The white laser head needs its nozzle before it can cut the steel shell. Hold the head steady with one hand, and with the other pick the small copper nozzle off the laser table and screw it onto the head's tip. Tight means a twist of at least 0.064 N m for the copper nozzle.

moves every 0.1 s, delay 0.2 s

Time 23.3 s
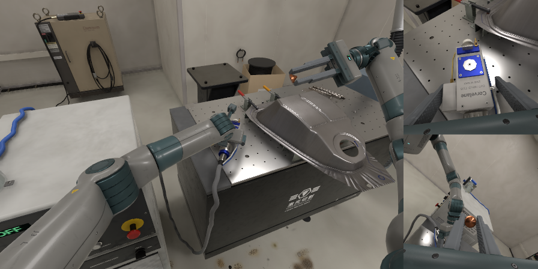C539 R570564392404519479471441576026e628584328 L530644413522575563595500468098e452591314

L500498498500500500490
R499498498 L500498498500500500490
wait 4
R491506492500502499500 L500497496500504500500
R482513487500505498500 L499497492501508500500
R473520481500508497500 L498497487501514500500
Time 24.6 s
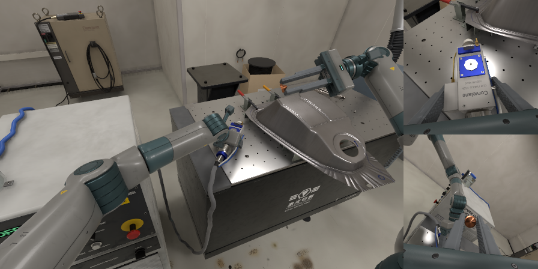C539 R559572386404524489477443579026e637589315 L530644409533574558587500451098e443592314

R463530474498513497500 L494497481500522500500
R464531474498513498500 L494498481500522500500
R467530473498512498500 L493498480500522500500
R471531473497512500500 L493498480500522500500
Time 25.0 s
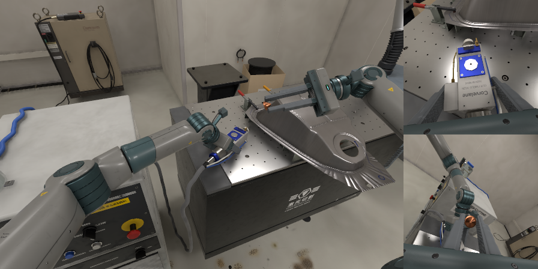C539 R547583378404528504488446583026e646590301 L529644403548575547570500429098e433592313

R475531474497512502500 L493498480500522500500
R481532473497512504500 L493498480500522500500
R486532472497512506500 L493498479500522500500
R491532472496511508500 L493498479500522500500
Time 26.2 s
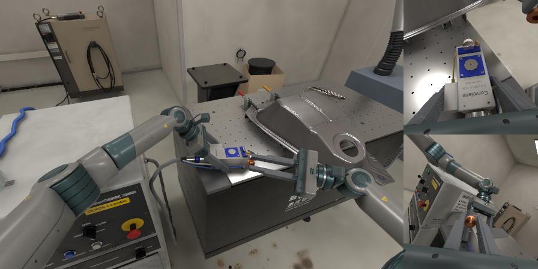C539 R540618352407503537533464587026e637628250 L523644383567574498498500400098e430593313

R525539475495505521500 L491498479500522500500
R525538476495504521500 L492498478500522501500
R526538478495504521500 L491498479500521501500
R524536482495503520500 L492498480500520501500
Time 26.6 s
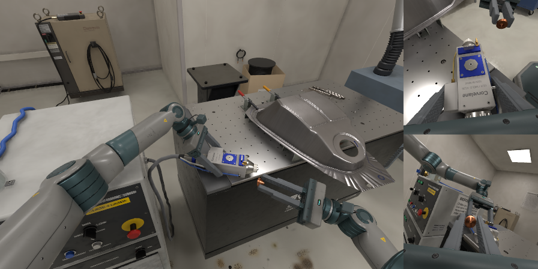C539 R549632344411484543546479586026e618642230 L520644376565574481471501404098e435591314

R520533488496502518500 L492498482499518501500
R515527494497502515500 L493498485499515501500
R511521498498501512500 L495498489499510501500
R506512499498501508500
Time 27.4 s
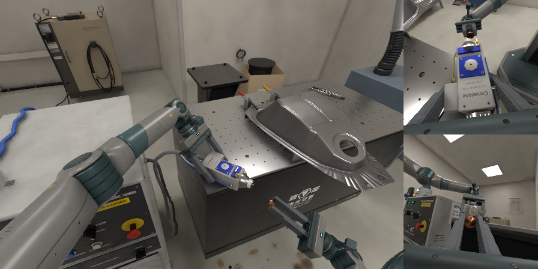C539 R558647339421462549553499585026e602650225 L518644370557574465447501415098e443587316

hold
hold
hold
hold
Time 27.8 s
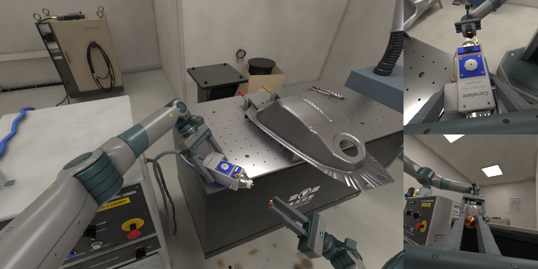C539 R558647339421462549553499585026e602650225 L517644370557574465447501415098e443587316

hold
hold
hold
hold
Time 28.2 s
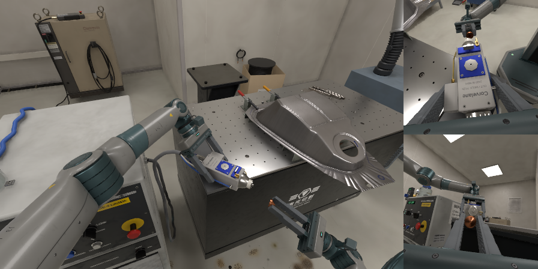C539 R558647339421462549553499585026e602650225 L517644370557574465447501415098e443587316

hold
hold
hold
hold
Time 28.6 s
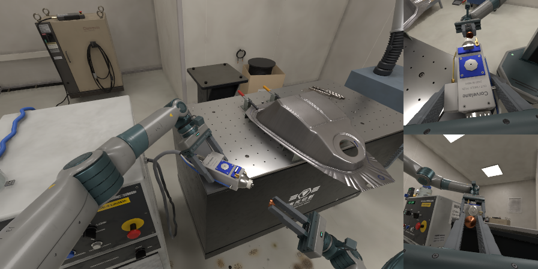C539 R558647339421462549553499585026e602650225 L517644370557574465447501415098e443587316

hold
hold
hold
hold
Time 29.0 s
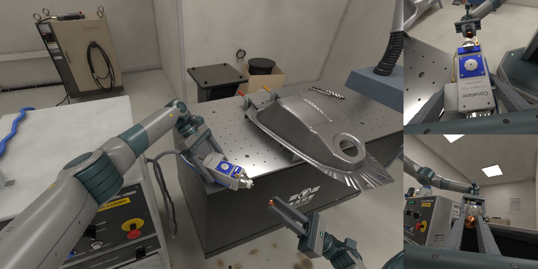C539 R558647339421462549553499585026e602650225 L517644370557574465447501415098e443587316

hold
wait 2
R493492505
R486484511500500499500
R479477516
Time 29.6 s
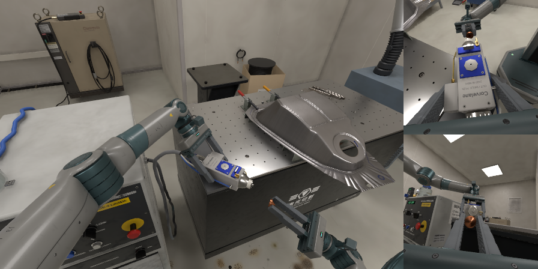C539 R558647339421462549553499585026e602650225 L517644370557574465447501415098e443587316

R477476517
R479481515
R482486512e502502511
R485493509e501502509
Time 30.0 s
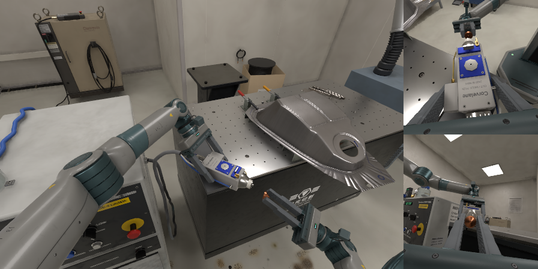C539 R551641345421463549553499585026e602652229 L517644370557574465447501415098e443587316

R487496507e499502508
R491498504e497503506
R495499502500500499500e498501504
R498499500e500501502
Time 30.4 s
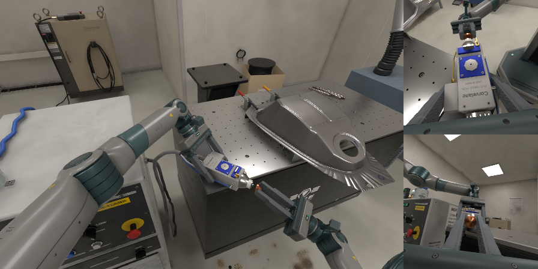C539 R547638349421463549553499585026e602652231 L517644370557574465447501415098e443587316

Re500500501
hold
hold
hold
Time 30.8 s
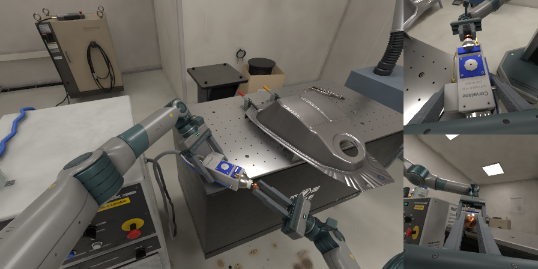C539 R546638349421464549553499585026e602652232 L517644370557574465447501415098e443587316

hold
R500499499
hold
R500499499
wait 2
R497499500
R495499502
R494499503
R494499502499500501500
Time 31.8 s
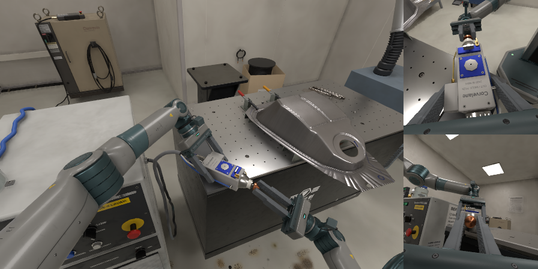C539 R545639350421463549553499585026e601653232 L517644370557574465447501415098e443587316

R496499501497500502500
R497499500494500504500
R498499501490500506500
R498499501486501508500 L500498497
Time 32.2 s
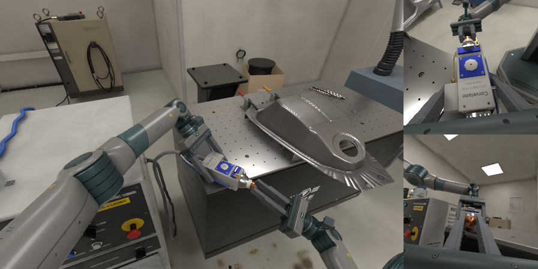C539 R544639350422463550553502585026e601653232 L517645370557574465447501415098e443587316

R498499501483501510500
R499500501480500512500
R499500501477500514500
R499500501474500516500
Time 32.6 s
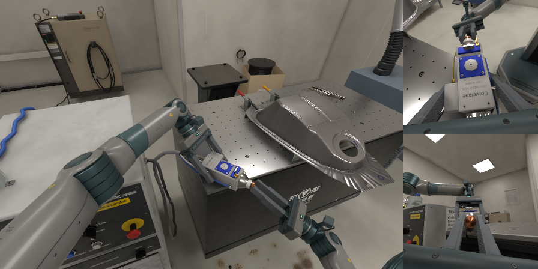C539 R545639351426464557552523582026e601652228 L517645370557575465447501415098e443587316

R499500501472500517500
R499500501470500518500
R499500501467500519500
R499501501464499520500
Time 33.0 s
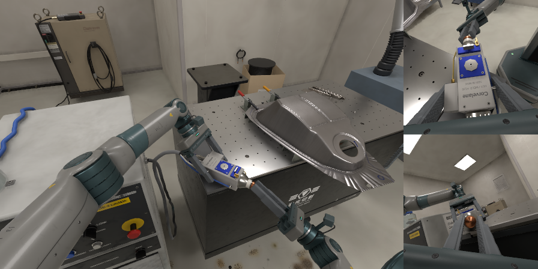C539 R545639351433470568544557569026e605648223 L517645370557575465447501415098e443587316

R499501501462497521500
R499501500460495522500
R499502500458493524500
R498502500456491525500
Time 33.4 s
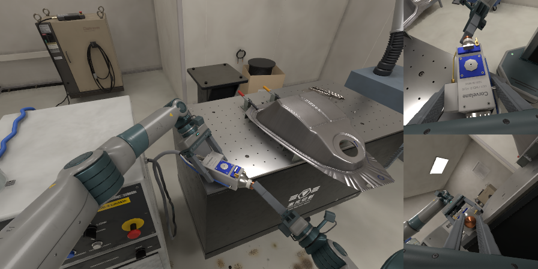C539 R545639352437486576525589537026e620638223 L517645370557575465447501415098e443587316

R498502499455489527500
R498502499454487530500
R497503498453487533500
R497502498453488536500
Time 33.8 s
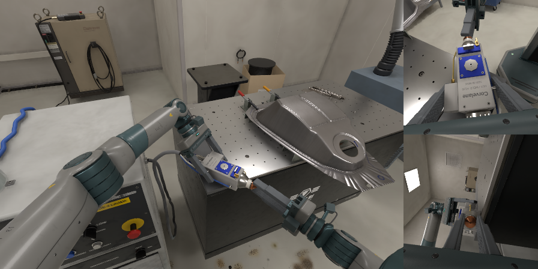C539 R545641352429504571493599487026e641620237 L517645370557575465447501415098e443587316

R497502498452489538500e527456556
R497502498451491540500
R497501497448494541500
R497501497446497540500
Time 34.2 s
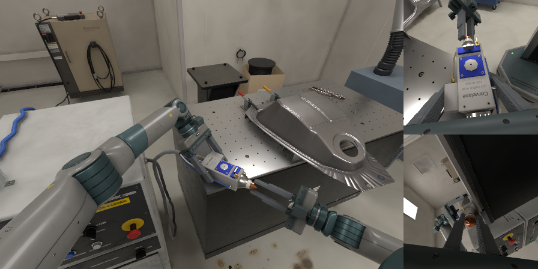C539 R544642351418505557460566436026e652605255 L517645370556575466447501415098e442587316

R497500497444500538500
R497499496443500536500
R497498496443501536500
R497498496443501536500
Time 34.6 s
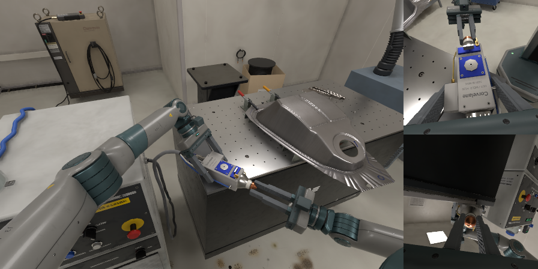C539 R543642351415502553447493416026e654597265 L517645370557575466447501415098e442587316

R497497497443501536500
R497496497442500536500
R498495497442500536500
R498495498444500534500
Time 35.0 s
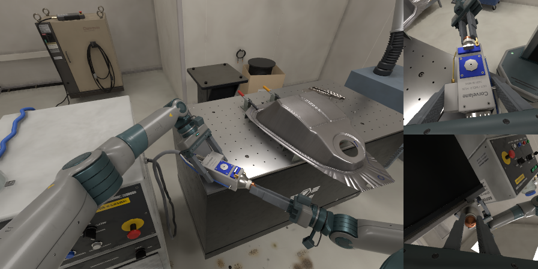C539 R543642350416501554465423446026e656590275 L517645370556575465446501416098e442587316

R498496498456500528500
R499497498469500519500
R501497497484500511500
R503498496
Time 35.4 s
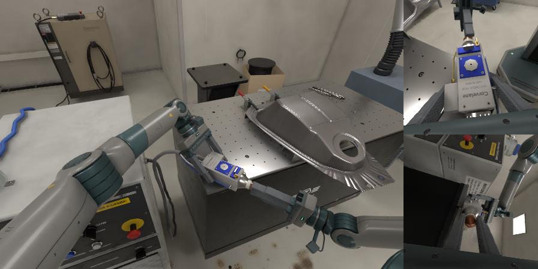C539 R543641349415502553496400497026e656584282 L517645370557575465447501416098e442587316

R504498496
R503498496500500500500
hold
R501499498 L498498499
